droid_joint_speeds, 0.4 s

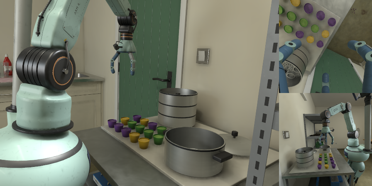R joints -35 16 97 -3 62 -53, 392 274 291, -1 0 -100, 0 100 0, 108, tips 0 -65 147, 52 30 147, -52 30 147. Torso joints 306. Base. Camera -121 -662 394, 53 83 -19, 85 -53 3

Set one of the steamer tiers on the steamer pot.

[0.37, 0.44, -0.52, 0.04, 0.06, -0.39, 0.45, 0.000, 0.026, 0.000, -0.029, -0.018, 0.000, 0.029, -0.018, 0.000, 0.000, 0.000, 0.000, 0.000]
